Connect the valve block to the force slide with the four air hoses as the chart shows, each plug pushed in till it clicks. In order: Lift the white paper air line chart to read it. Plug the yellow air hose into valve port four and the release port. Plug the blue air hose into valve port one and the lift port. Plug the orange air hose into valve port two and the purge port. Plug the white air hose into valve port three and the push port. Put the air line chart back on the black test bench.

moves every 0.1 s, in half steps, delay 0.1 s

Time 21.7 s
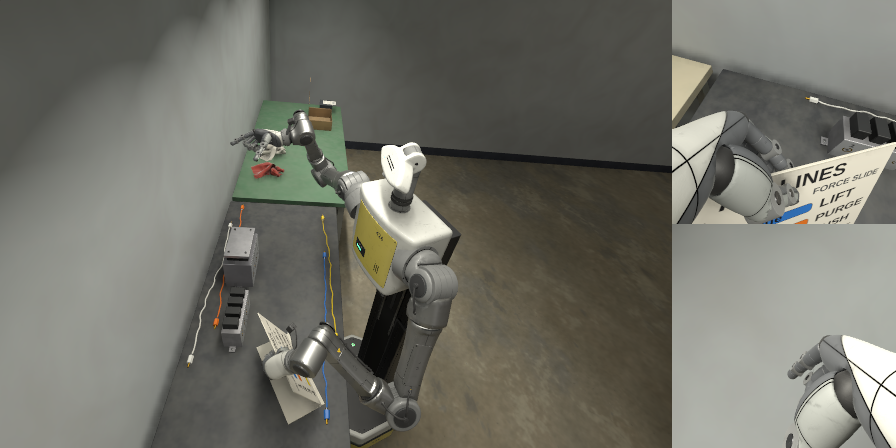C541 R433659528439531427422496563074t509490633i517612634m507547580r489544572e510716589 L480755384501571570581458542000t518456633i525443635m507444634r489445631e574758350

L486494465500476500500t505457473
L486494463500476500500t505457473
L484496461500474500500t505457473r500509495
L484500461500474500500t505457473
L483502459500474500500t505457473
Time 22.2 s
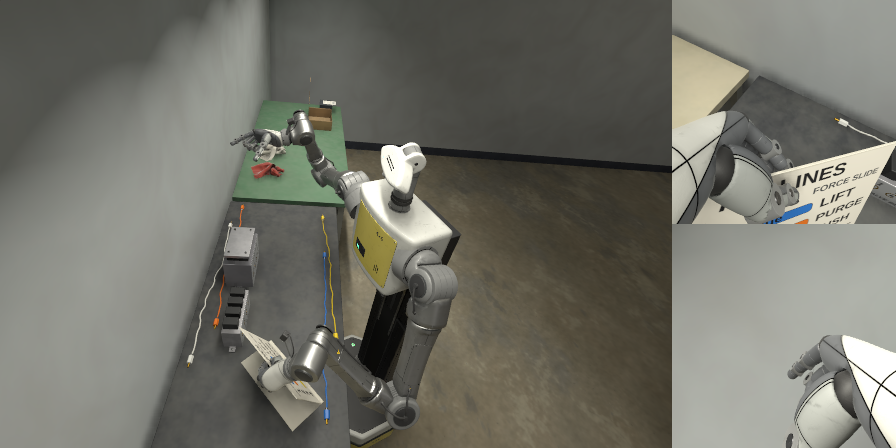C541 R433659528439531427422496563074t509490633i517612634m507547580r489544572e510716589 L475754374485571568568457559000t518456633i525443635m507444634r489445631e574759351

L483502457500474500500t505457473
L481504455500474500500t505457473
L481506457500474500500t505457473
L483508457500474500500t505457473
L483508459498474500500t505457473
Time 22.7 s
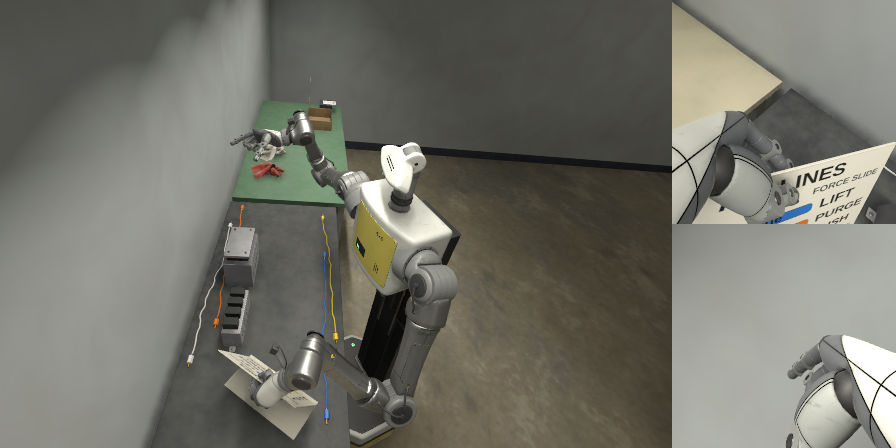C541 R432659528439531427422496563074t509490633i517612634m507547580r489544572e510716589 L468756361467571562550457575000t518456633i525443635m507444634r489445631e571759353

L483510459498474500500t505457473
L484514463500474502500t505457473
L486516465500474502500t505457473
L488516469500474500500t505457473
L490518473500476500500t505457473
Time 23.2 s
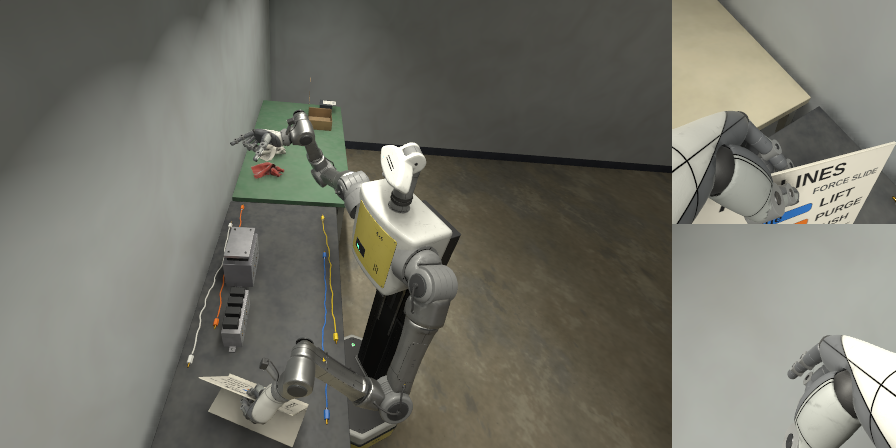C541 R433659528439531427422496563074t509490633i517612634m507547580r489544572e510716589 L463760351454571553531457585000t518456633i525443635m507444634r489445631e569761356

L491522477500484500500t505457473
L493528482500492500500t505457473
L497524488t505457473
L500518494t503464481i495521489m499509495r500507496
L502510496t501485494i498508496m499504498r500503499
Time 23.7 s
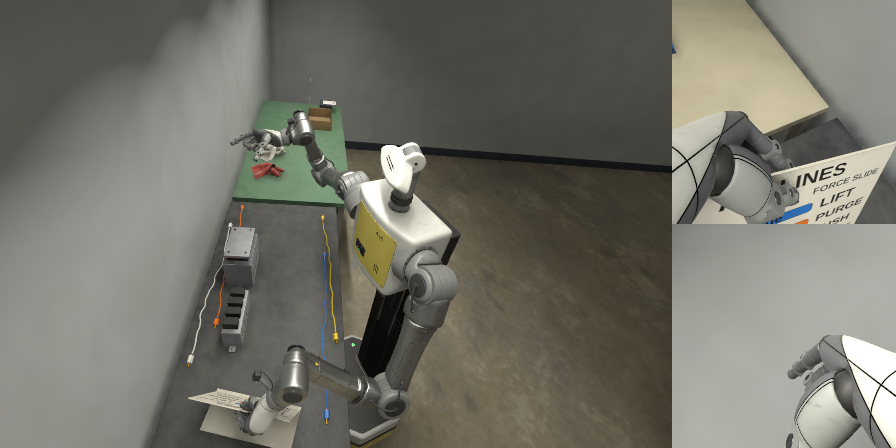C541 R432659528439531427422496563074t509490633i517612634m507547580r489544572e510716589 L460766346449571548522457588000t518456633i525443635m507444634r489445631e569761358

L504504498t500501500i500499500m500500499r500501500
Lm500499500r500500499
Li500499501r500500499
Lt500499499i500499500m500499500r500499499
Lt500501499i500497500m500497500r500497500
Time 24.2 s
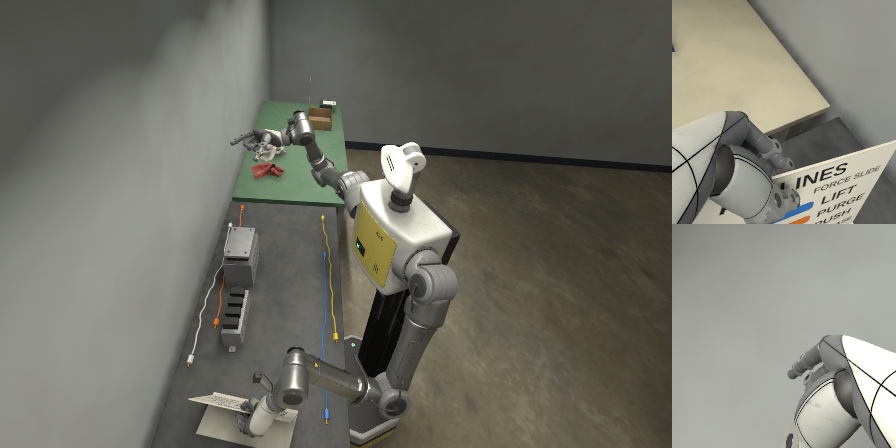C541 R432659528439531427422496563074t509490633i517612634m507547580r489544572e510716589 L460767346448571548522457588001t517459634i525441635m507442634r490444631e570762359

Lt499505500i500494500m500493500r500493500
Lt498509500i500492500m500491500r500489501
Lt499507501m500493501
Lr499494500
Lr499498500
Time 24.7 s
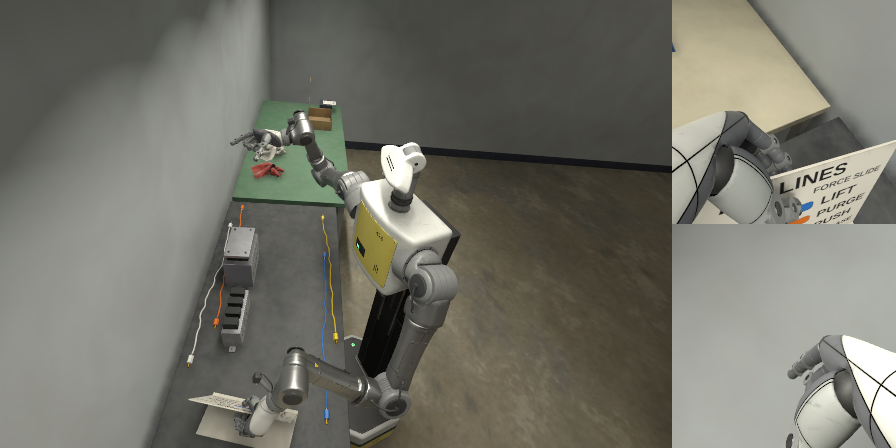C541 R433659528439531427422496563074t509490633i517612634m507547580r489544572e510716589 L460767346448571548522457588019t516467634i525433635m507432635r489432631e569762359

L502498498t500501500i500498500m499498500r499498500
L500488494t499504500i500495500m499495500r500495500
L501476490t499508500i500491500m500492500r500492500
L499462484t498510500i500490500m500490500r500490500
L497450478t498511500i500489500m500489500r500489500
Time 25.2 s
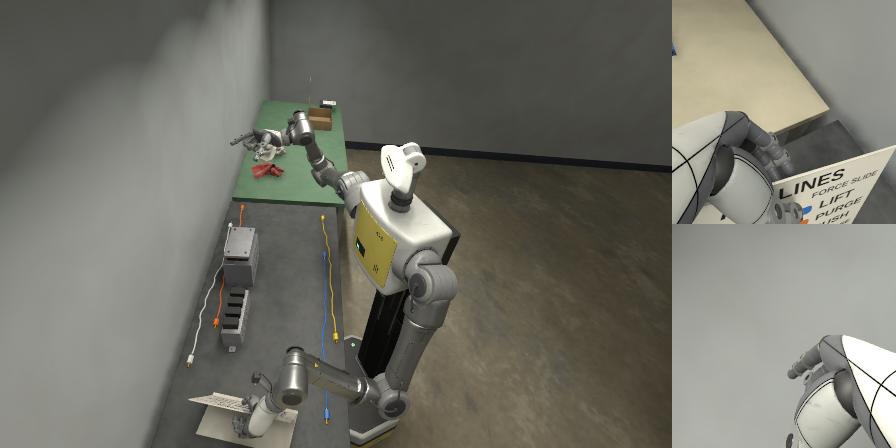C541 R433659528439531427422496563074t509490633i517612634m507547580r489544572e510716589 L459764344448571548522457588031t515473634i525426635m507426635r489425631e568761358

L496442472t498511500i500489500m500489500r500489500
L496438472t498511500i499489500m500489500r500489500
L496446476m500492500
L497460482i500496500
L501478488
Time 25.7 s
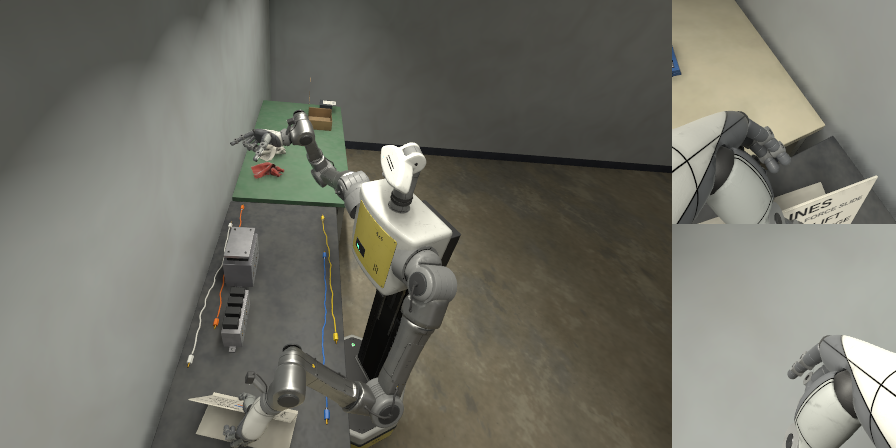C541 R432659528439531427422496563074t509490633i517612634m507547580r489544572e510716589 L458750338448571548522457588062t512488634i524410635m507410635r488409631e561756351

L504492496
hold
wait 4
L502500500
hold
hold
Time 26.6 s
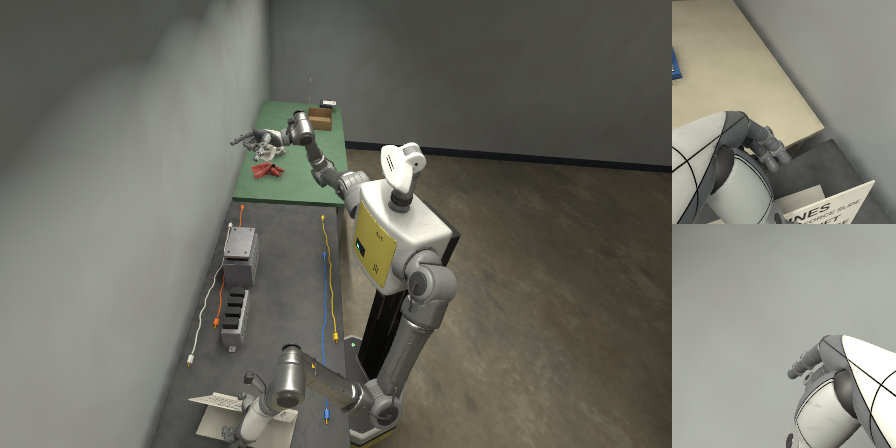C541 R433659528439531427422496563074t509490633i517612634m507547580r489544572e510716589 L457748337448571548522457588064t512489634i525409635m507409635r488409631e559755350

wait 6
Li500499500
Lt499504500i498495501m499508497r500503499
Lt498510501i495488502m499524486r499522492
Lt497517500i493483500m500540463r499541473
Lt497516499i493485498m501533456r500540453
Lt498511498m501517467r504524454
Lr502505472
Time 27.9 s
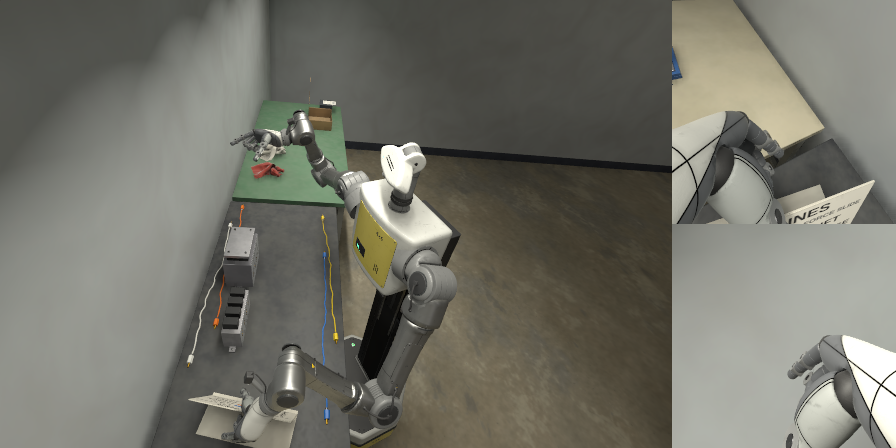C541 R433659528439531427422496563074t509490633i517612634m507547580r489544572e510716589 L458748337448571548522457588070t509506634i518391635m506449600r488450603e559755350

Lm500502493r500502490
Lm500500494r500500494
hold
hold
R511500483496496494500t501504501i500492502 L504492506496502504500t501495501i500502501
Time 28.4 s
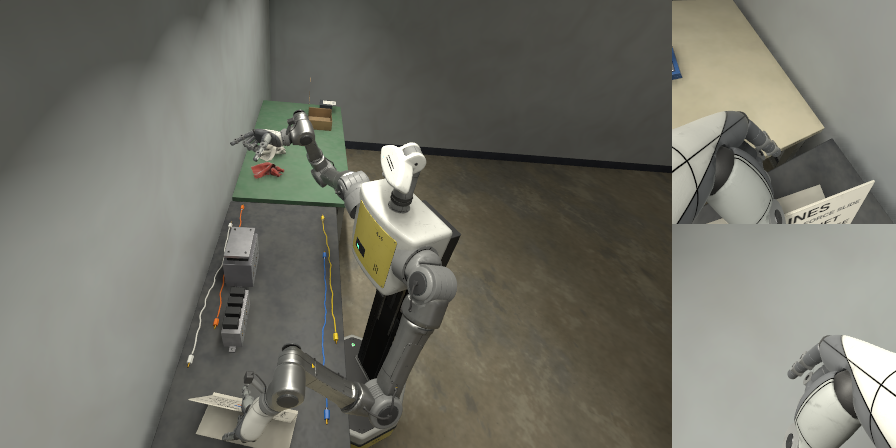C541 R433659528439531427422496563074t509490633i517612634m507547580r489544572e510716589 L457748337448571548522457588073t509511633i516390635m506453580r489456572e559755350

R518504463493492486500t501508501i499489502 L505484514490506505500t501492501i500506501
R528508444490488475500t502510500i500487501 L508482527484510507500t502490500i500509500
R537516428486484465500t502510500i500489499 L512482535479514509500t502490500i500510500
R544528413481486451500t502510500i500490496 L517490547473518508500t502490499i500509499e528506496
R546540405478488438500t502510496i500490493 L522500556470520506500t502490496i500509496
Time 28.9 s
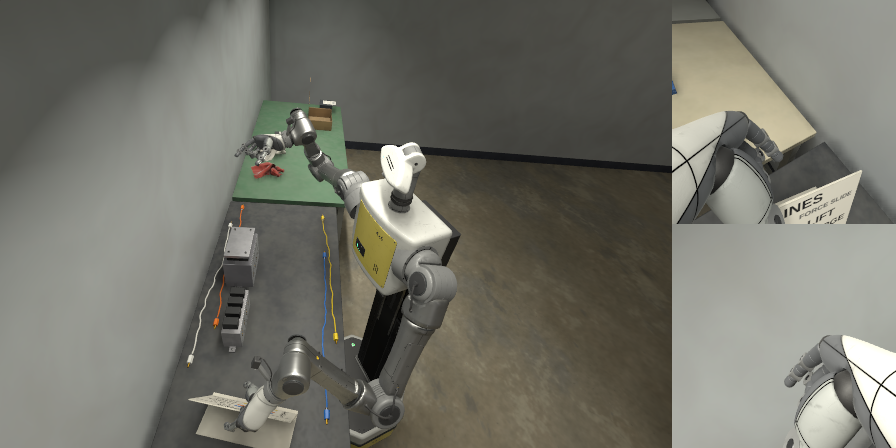C541 R439663514454535419419520555053t511502634i517595635m507547580r489544572e503704592 L459745344448575542532472590055t511498634i516401636m506453580r489456571e564756350

R546548407478496430500t503510493i500490491 L527510554472518504500t502490493i500510493
R544554415481504427500t502510490i500491492 L525514552476516502500t503490490i500510490
R537558426483512427500t502510492i500491495e472400502 L525518548478514501500t502490492i500510492
R532562436483518427500t502510495i500497498e478406497 L525520548478514501500t502490495i501510495
R528566446486526429500i500497500e478412493 L527520546478514501500t500498502i501503500
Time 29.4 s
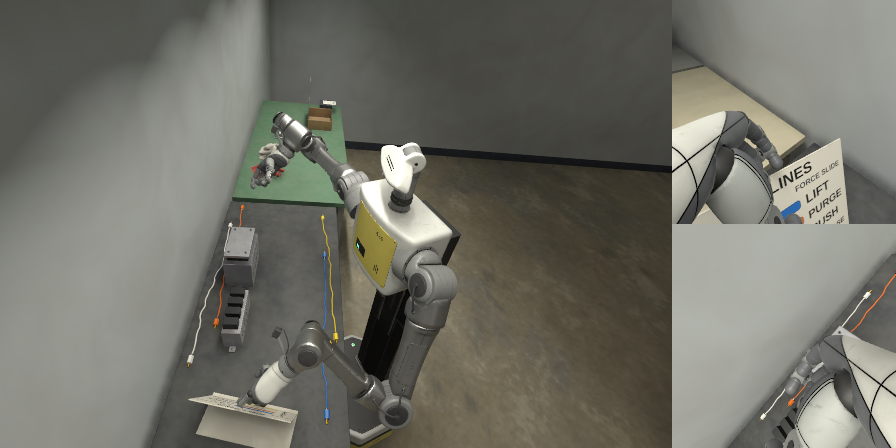C541 R450678491475541412452574548028t514519623i517579624m507547580r489544572e494679593 L465748357452583529546496589029t515481623i516419624m506453580r489456571e572759352

R523570451488532433500t499500503i500496499e483408487 L527520546478514501500t500487498i502513495m501500497r500500498
R519574459492540435500t499508502i502484495m500500497r500500497 L529522546478514499500t499505501i500502500m501500500r500500501
R514578469494544437500t499496499i500499500m500500499r500499500 L529520544478512499500t500503498m500500501r500500501
R511582479498548442500t500498497m500500501r500500501 L529520544478510499500t499504499r500500501
R511586487500552444500t500497498m500500502 L529520546478510499500
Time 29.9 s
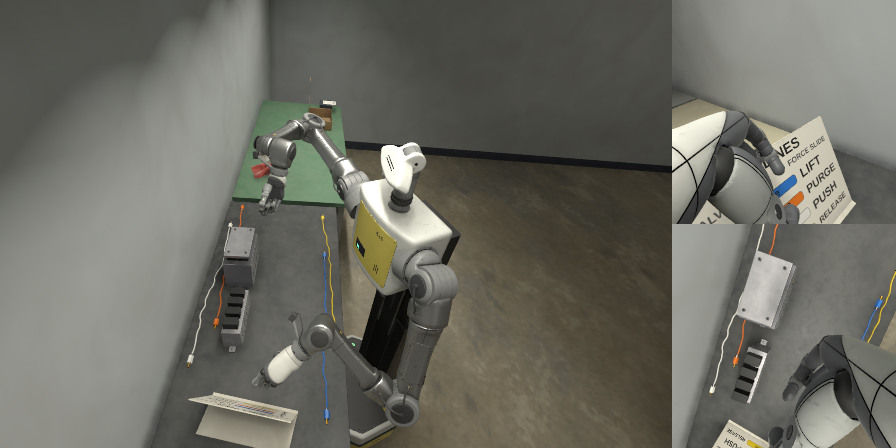C541 R455696481473548416514588546016t515526624i518569621m507547578r489544570e491658589 L471754368455588517555513582023t515479623i517425623m507453580r489457571e578760354

R510590499501556450500t501503499 L529518548476512498500t500497499i500502499e516502505
R509592509503560454500e478396432 L529518548474512498500t501486497i502514495m500500498r500500498e512502503
R511592517507562456500t500502500e468432436 L527518548474510498500t500498501i500499500m501500500r500501500e505506508
R512594527509564458500e462462443 L525518550472510498500t500501501m500500501r500500501e501508514
R514594539508566462500e463482456 L523516552470510496500m500500501r500500501e495508516
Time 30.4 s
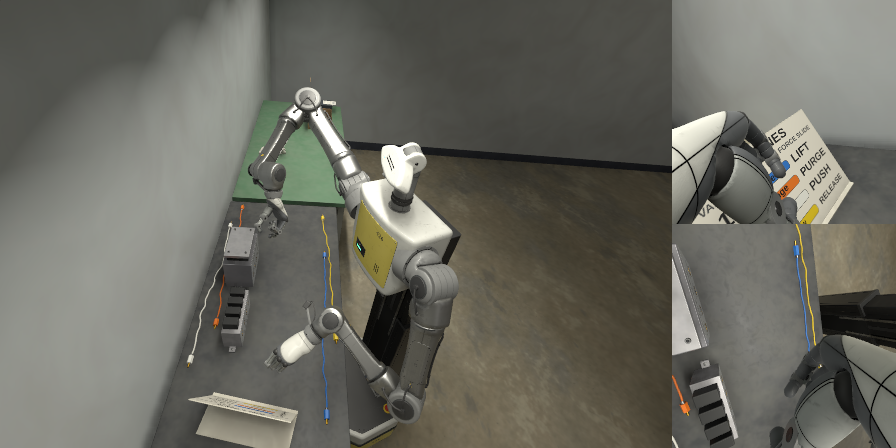C541 R456724482457568440574564520021t515525622i517576624m507547580r489544572e484628571 L479759382457590497563533570015t516472621i518429622m507453579r489457571e582763357

R517592549510568467500 L521516553468510496500e487506519
R522588560512568471500 L517522555466508494500e479508521
R526584566512570475500 L513530551465508490500
R531578574514570477500 L511538545467508484500
R535572580515570479500 L511546541471506480500e487514541
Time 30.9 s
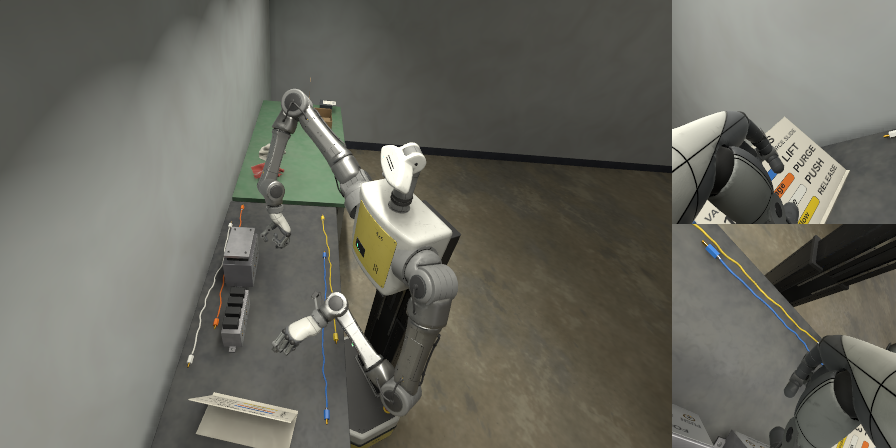C541 R460747497452584474587542475021t515525622i517576624m507547580r489544572e477628565 L483765394461588474570547554021t515475622i517423624m507453580r489457572e578764362

R539566587515572483500 L516548537475506478500e503518554
R542558591515572487500 L522546533479506477500e518520559
R548550593515572489500 L530542532482504475500e524518560
R550544595514572493500 L536540532483504477500e530516562
R552538598514572495500 L540534535485506477500e536512558
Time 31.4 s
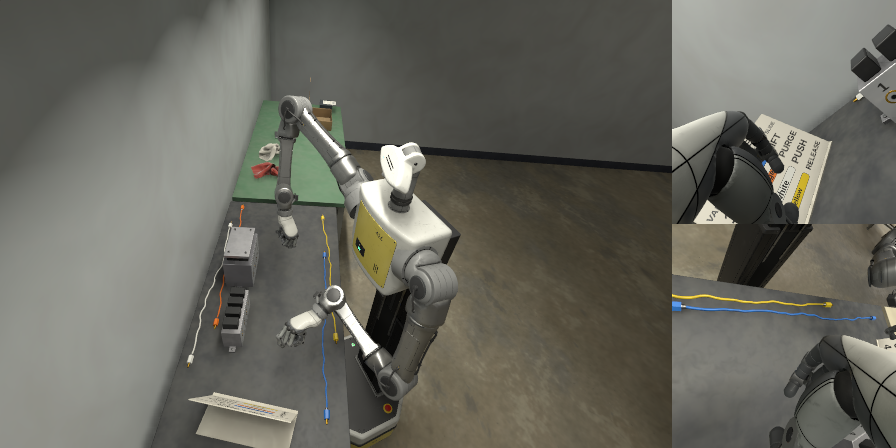C541 R472767525466592520555537425021t515525622i517576624m507547580r489544572e478634570 L489778404479586453583541538021t515475622i517423624m507453580r489457572e582770379

R556532598514572497500 L542530535487506479500e527508546
R560524598514572501500 L544524535487506479500e516504531
R562520596516572503500 L546520533489506479500e512504527
R564516596516574507500 L548516533489506479500e522504533
R566512598515574511500 L550514533489506481500e539504549
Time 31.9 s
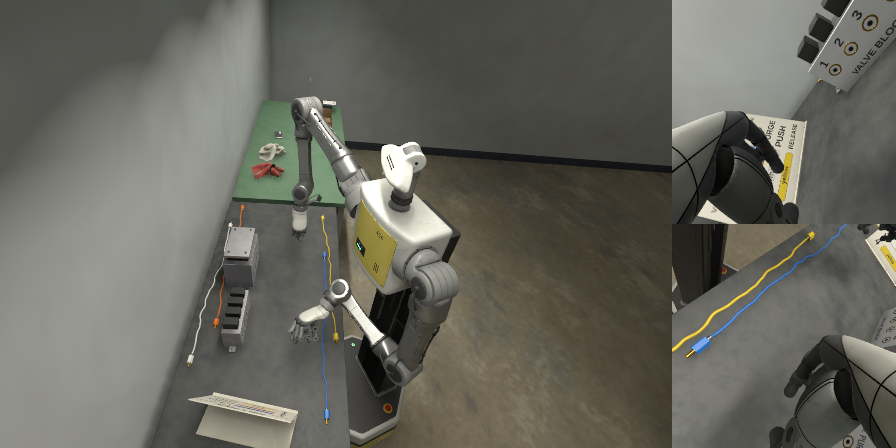C541 R486775551488589545502545411021t515525622i517576624m507547580r489544572e487638579 L500785413491583445591529529021t515475622i517423624m507453580r489457572e587771387

R568510597515572515500 L550510535489506483500e547502555
R570508597517570517500 L552506535491508483500e550498557
R570508599517570523500 L554504534491508483500e543496547
R568508599518568527500 L552500533491506483500e543494547
R564512600520564535500 L552498531491506485500e549490551
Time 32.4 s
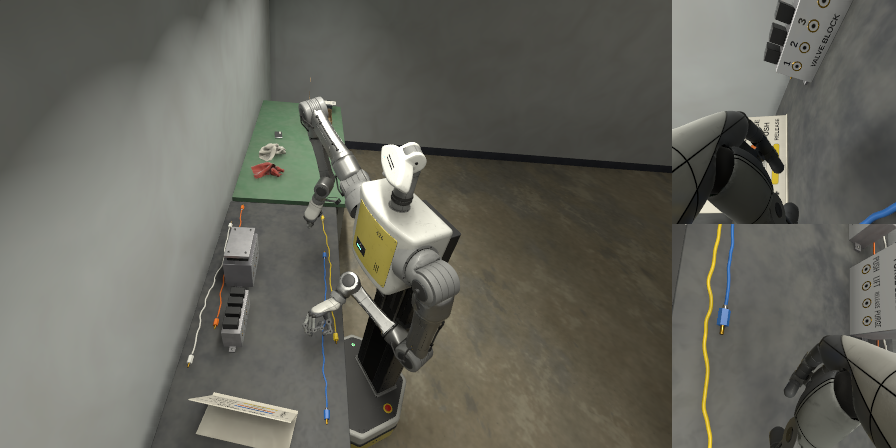C541 R505778578512582556440551438021t515525622i517576624m507547580r489544572e493642585 L514788422500578437597516521021t515475622i517423624m507453580r489457572e598771400

R557516604521558541500 L552498531491508485500e555486552
R544520603523546550500 L550496531491508487500e553484549
R526522594525534552500 L546494527493506488500e536488534
R507520573523522550500 L537494520495504490500e511496511
R491516554519512543500 L527494514497504492500e502500502
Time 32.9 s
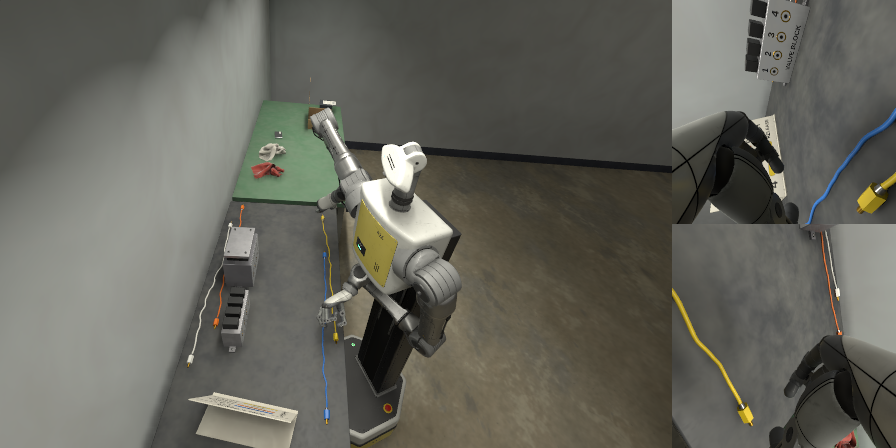C541 R518783608508576565403521487021t515525622i517576624m507547580r489544572e509662598 L528786431506571430599504513021t515475622i517423624m507453580r489457572e612768412

R482512535516504533500 L520496507496504494500e496502500
R483508521511500523500 L514498505e492502497
L506500500498500498500e492502499
R496500500504500504500 Le494500502
hold
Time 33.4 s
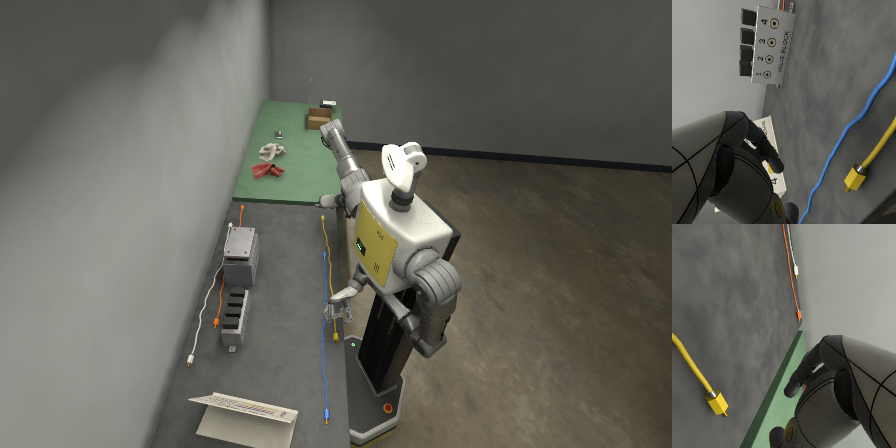C541 R515785616494570571400500491021t515525622i517576624m507547580r489544572e515670600 L532785433507569428599501510021t515475622i517423624m507453580r489457572e611768411

hold
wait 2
R498496498
R498496496 L498498498
hold
hold
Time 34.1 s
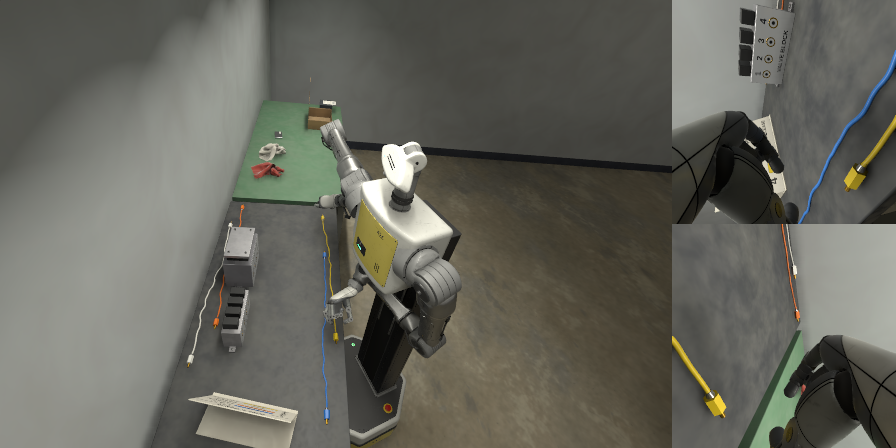C541 R514785616494570572400500492021t515525622i517576624m507547580r489544572e516670600 L532785433507569428599500511021t515475622i517423624m507453580r489457572e611768411

hold
R500514500 L500516498e512498507
R498532500 L500536500500502500500e516496503
R498546500 L502548500500504500500e508498493
R498552500 L500552500502504500500
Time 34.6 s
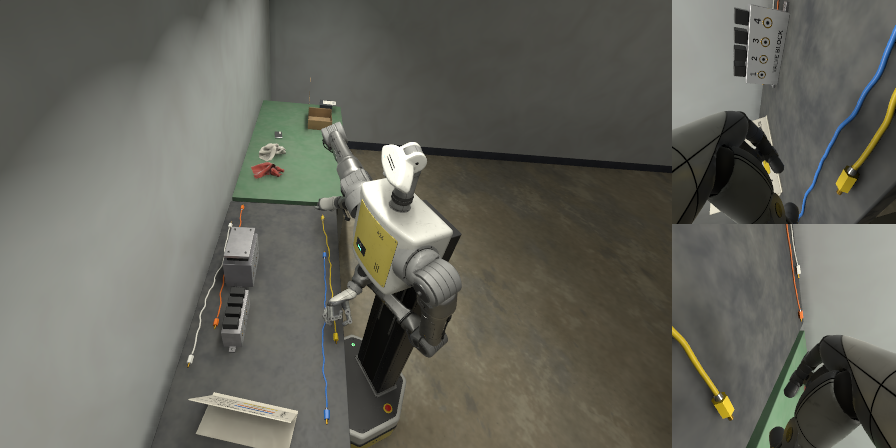C541 R514792616494570572400500492021t515525622i517576624m507547580r489544572e518675601 L532792434507569428600500509021t515475622i517423624m507453580r489457572e613767411

R498542498 L500544498502504500500
R498528496500502500500 L500530498e512498503
R500514496 L500516498e512496507
hold
hold
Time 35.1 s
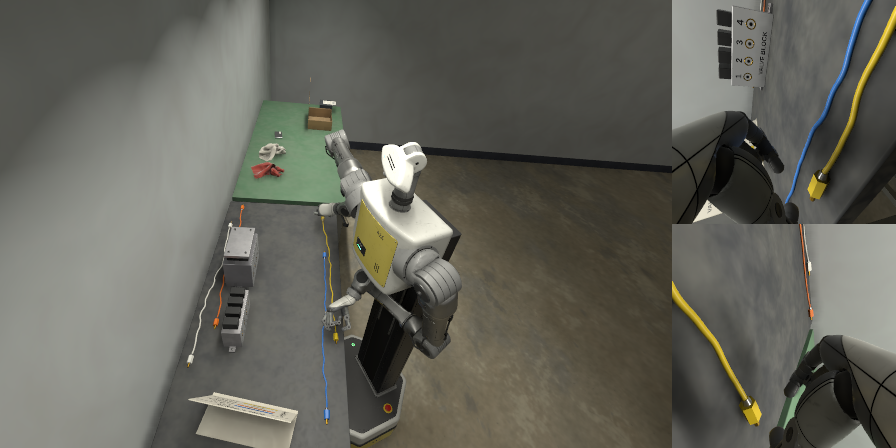C541 R514799616494569572400500493021t515525622i517576624m507547580r489544572e521682601 L532799434505569428600500508021t515475622i517423624m507453580r489457572e615767410

hold
R496508500 L498510498
R496520502500500498500 L498522500
R498530500 L500532500
R500534500 L500536500
R500530500 L500532498
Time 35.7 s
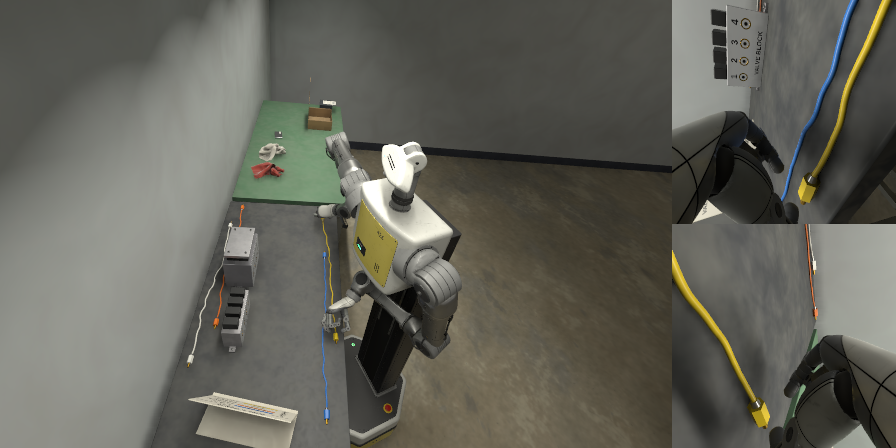C541 R513803616495570572400501492021t515525622i517576624m507547580r489544572e522685601 L532803434505569428600500508021t515475622i517423624m507453580r489457572e614767410

R500526496t500501500i500498500 L500526498t500498500i500502500
R500518496t500503499i500497499r500500499 L500520498t500495499i500505499r500500499
R500512498t501509498i502491497m500500497r500500497 L500514498t500499500i500501500r500500499
Rt500502500i500498500m500501500r500499500 L500508498r500499500
R500500498t500498501i500502501m500500501r500500501 Lr500500501
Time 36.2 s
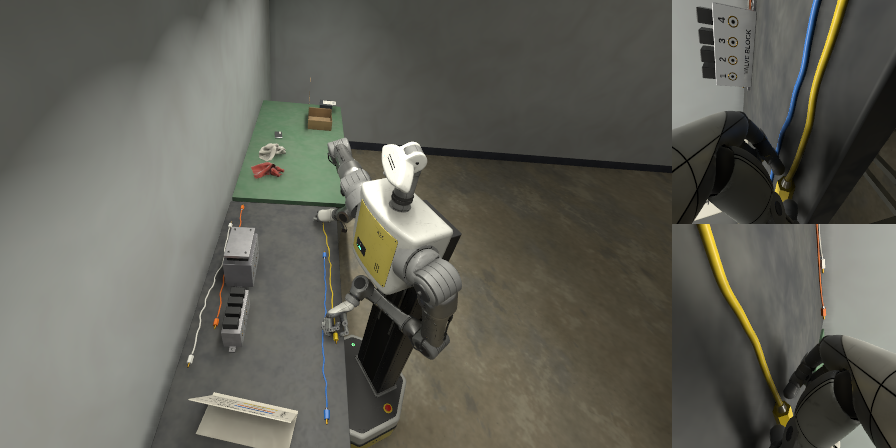C541 R513810617495569572400500493013t516530621i518571622m507547579r489544570e525691601 L532810434505569428600500508017t516473622i518426623m507453580r489457571e614767409

Ri499505502
Rt500501500i500500501 Lt500498500i500500501
Rt501505500i500497501 Lt501495500i501504501
hold
Rt501504500i501496500 Lt501495500i501505500
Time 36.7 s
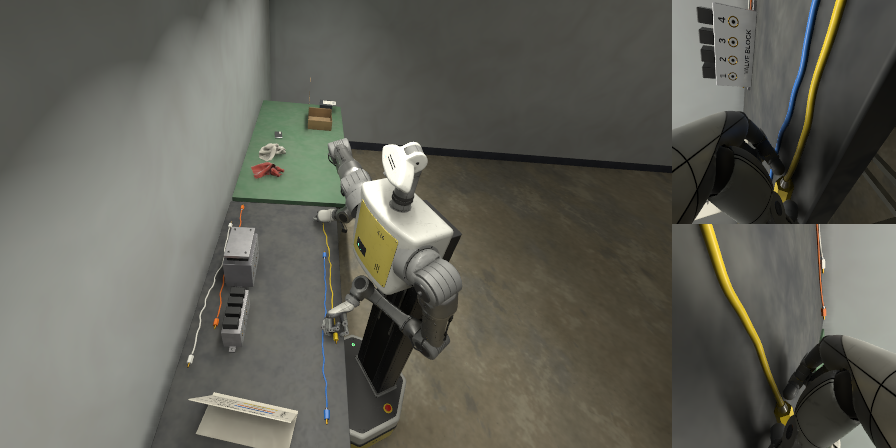C541 R513810617495570572400500492014t516529622i518572623m507547580r489544572e525691601 L532810434505569428600501508016t516472622i517427623m507453580r489457572e614767410

Rt501504500i501495500 Lt501495500i501505500
Rt501504500 Li501505500
Rt501504500i501495500 Lt501495500i501505500
Rt501504500i501495500 Lt501495500i501506500
Rt500501500i500499500
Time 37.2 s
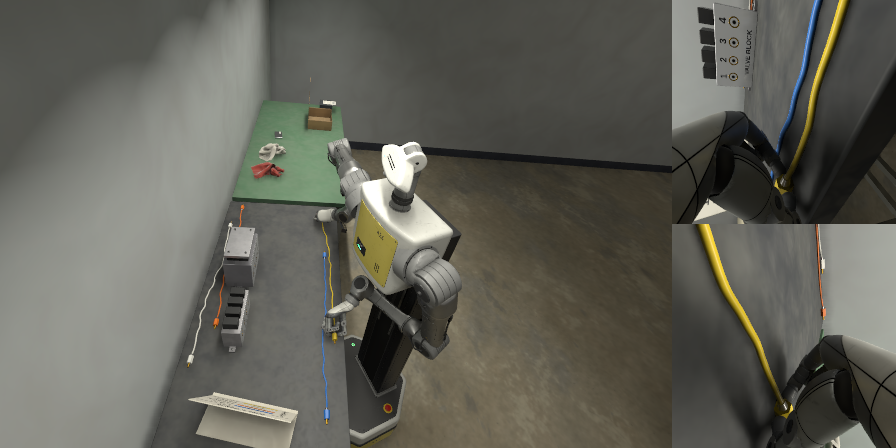C541 R513810617495569572400500492007t517535622i518569624m507547580r489544572e525691601 L531810434505570428600501508007t517465622i518430624m507453580r489457572e613767410

Rt501512496i502487494m500500498r500500498 Lt500495498i501507497r500500499
Rt503525488i505475485m500500496r500500497 Lt502482492i504519490m500500497r500500497
Rt504533482i507468478r500500497 Lt504470485i507530481
Rt504532483i507470480m500500497r500500497 Lt504467483i507532479m500500496r500500497
Rt504533483i506470481m500500497r500500497 Lt504467483i507531481m500500497r500500497
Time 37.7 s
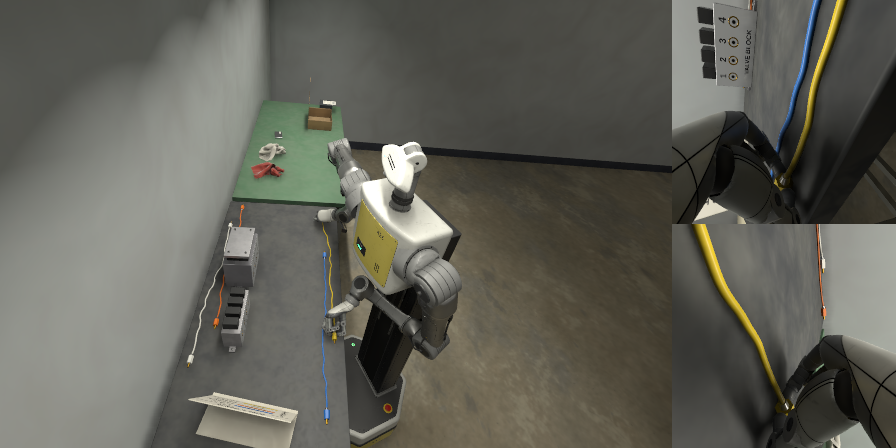C541 R513810617495569572400500493003t518538621i519566622m507547577r489544569e525691601 L532810434505569428600501508002t518461621i519434622m507453577r489457569e614767409

Rt504533483m500500497r500500497 Lt504468483m500500497r500500497
Rt504533483m500500497r500500497 Lt504468483m500500497r500500497
Rt504532483m500500497r500501497 Lt504468483m500500497r500499497
R500498498t504532482m500500497r500501497 L500500498t504468483m500500497r500499497
R500488498t504532482m500500497r500501497 L500490498t504468483m500500497r500499497
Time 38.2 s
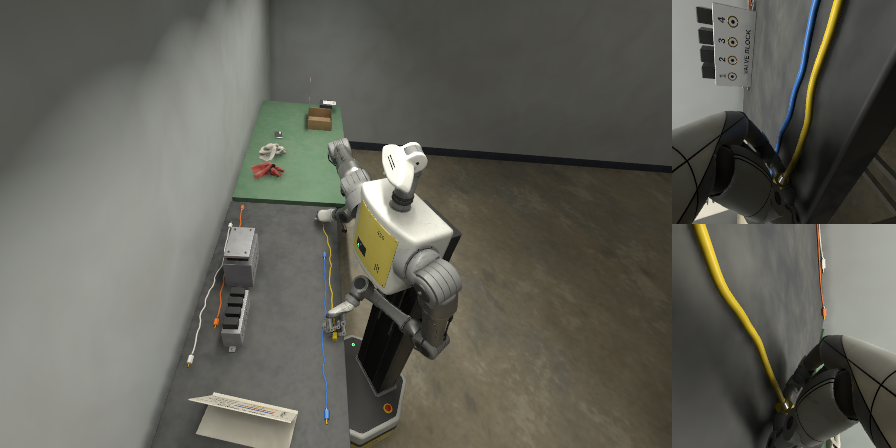C541 R513810617495569572400501493002t518538622i519566622m507547572r489544564e525691601 L532810434505570428600500508001t518461621i518433622m507453573r489456565e614767410

R498474496500498500500t504530484i506471482m500500497 L498476498t504468483m500500497r500499497
R491464485500488498500t503525487i505475486m500501497r500501498 L488466501500512498500t503473486i506527485m500499497
R480462473502476498500t502520491i504480491m500501497r500501497 L476462504500524496500t502478490i504522489m500499497r500499497
R466460462502466496500t502516493i503484493r500501498 L460462505498536496500t501483493i503517493e474510466
R455462451500460494500t502520491i504481491m500501499r500501499 L445464509498542494500t501481492i503519491m500499498r500498499e461514459
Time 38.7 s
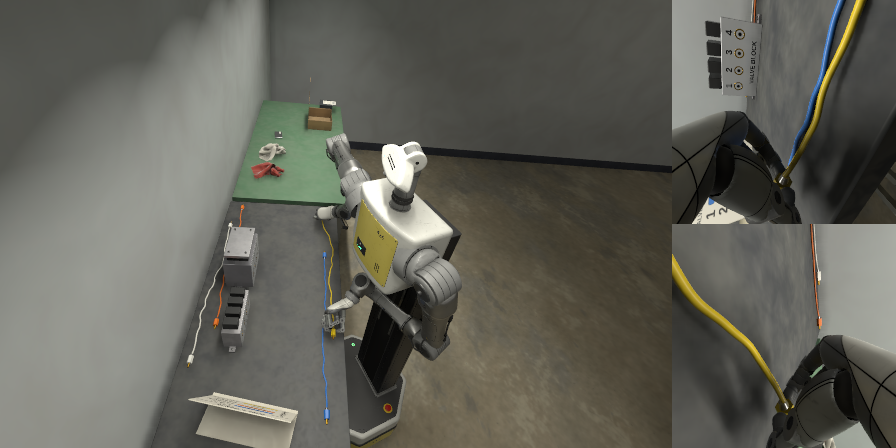C541 R510802613487569571402502480003t518538622i518566623m507548567r489546559e520683601 L528802435498569428600498495002t518461621i520433623m507452567r489454560e612768406

R444468440500456494500t502524489i504478489m500501500 L431470512500546494500t502477489i503522488m500499500
R436474434502454494500t503527487i503475486r500501501 L421474513500548494500t503474487i506525486
R432480430502456494500t503529485i500473483m500500501r500500501 L417482515498546494500t503471484i506528483r500500501
R431486425500458494500t504532482i503470480 L417486515500544494500t504468482i507530481
R431492421500458494500t504533481 L417492515500544494500t504468482e422504461
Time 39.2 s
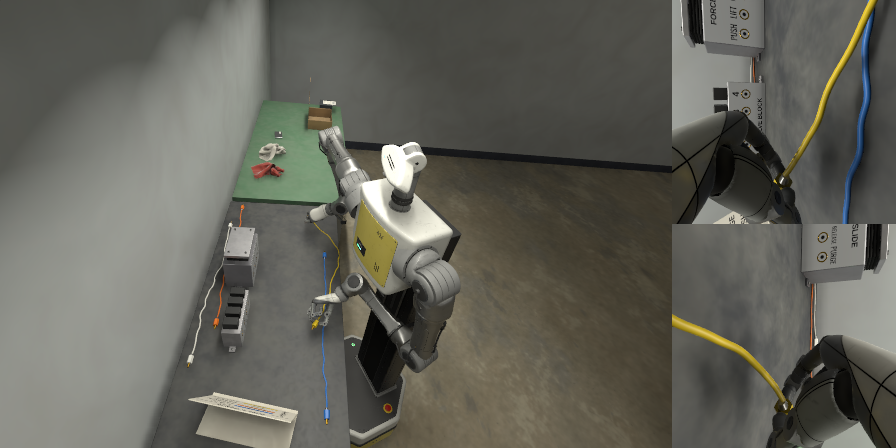C541 R495796598466569564416508447003t518538622i520565623m507549567r489547560e513677600 L509796439475569432590492458002t518461622i518433623m507451567r489453559e600771398

R433494420500460494500t505533481 L419496515500542494500t504468482e416500459
R433496420500462494500t505533482 L419498515500540494500t504468482
R437498418500464494500t505533482 L421498517502538496500t504468482
R439498416500464494500t505533481 L425498517502538496500t504468482
R441498414498464494500t505533481 L429498519502538494500t504468482
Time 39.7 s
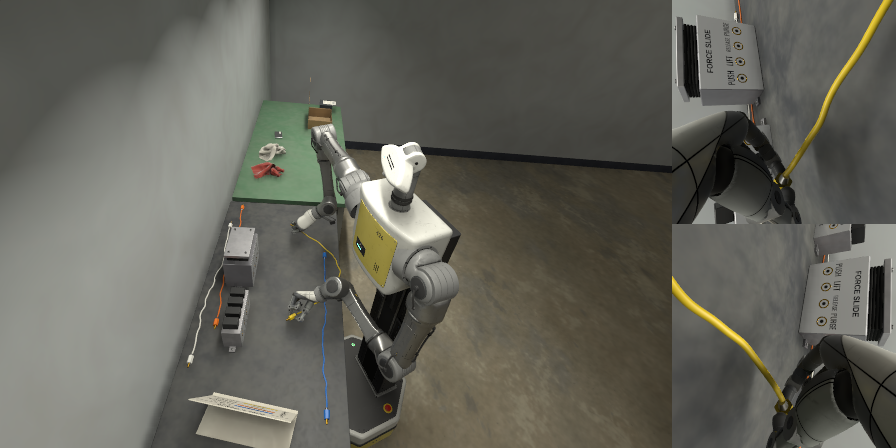C541 R477795576449570550440513421003t518538622i520565623m507549567r489547560e505673597 L486795444455570445568487428002t518460622i518433623m507451567r489453560e578771388

R445498412498466496500t505533481e473502490 L433498520502536494500t504468482
R450498411500466496500t505533481e471508488 L437498520502534494500t504468482
R454498407500466494500t505533481 L441500520500534494500t504468482
R458498405500468494500t505533481i506471481 L445498520500534496500t504468482
R462496403498468494500t505533481 L450496523502534496500t504468482
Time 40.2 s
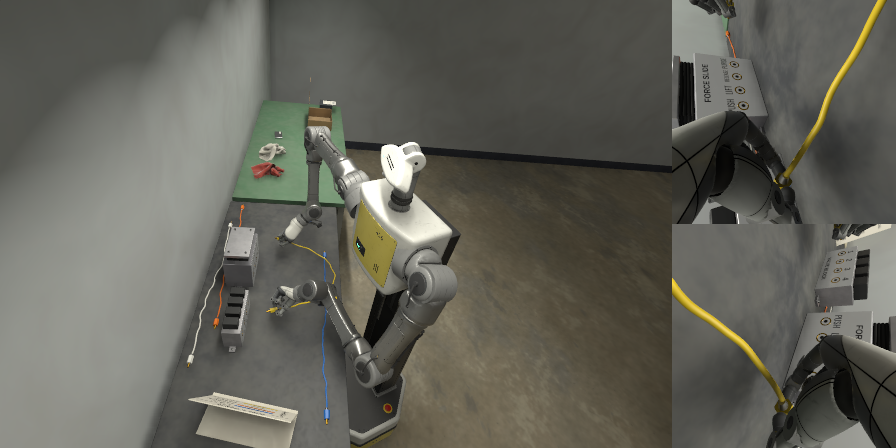C541 R462795552439572533469516406003t518538622i520566623m507549567r489547560e498675595 L467795451443573462540484410002t518460622i518433623m507451567r489453560e557765380

R466496404498468496500t505533481 L457498521502534494500t504468482
R476496412500472496500t505533481 L467498520502530494500t504468482
R483496427500478496500t505533481 L475500516500524496500t504468482
R489496445498484498500t505533481 L483500511500518496500t504468482
R496498462498488498500t505533480 L492498507502512498500t504468482
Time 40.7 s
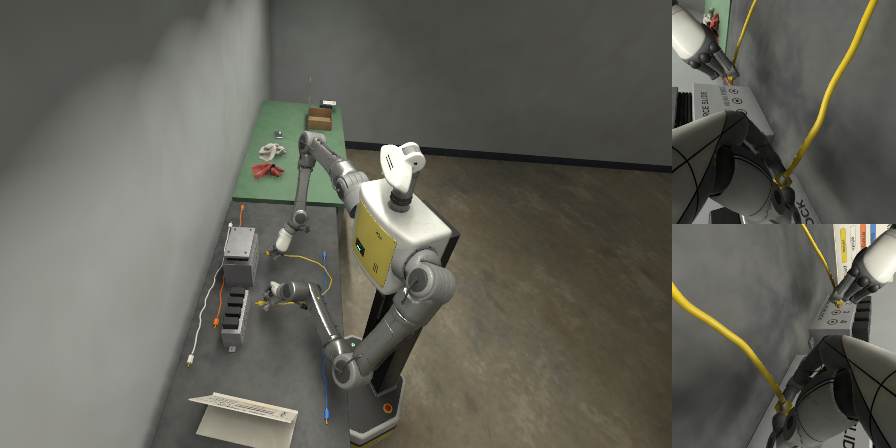C541 R453795528436575517495518402003t518538622i519566623m507549567r489547560e493681592 L455795457437575479512482402002t518460622i518433623m507451567r489453560e539756374

R499496480t505531482i506472483 Lt504468482
Rt504526486i505477487m500501499r500501499 Lt503473485i506527485
Rt503521489i503482491m500501498r500501498 Lt502478489i504522489m500499499r500499498
Rt502516493i502487495 Lt501483492i503517493m500499498
Rt502516493m500499500r499500500 Lt501486494i502514495m500500499r500500499
